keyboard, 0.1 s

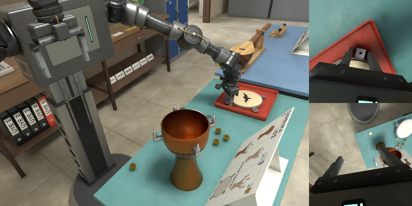R -267 235 563, 0 100 0, 68 0 73, 110. L 359 763 1052, 0 100 0, -16 0 99, 44. Base. Camera 780, -6 57 82, 100 10 0

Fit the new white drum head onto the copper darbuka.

L> x1
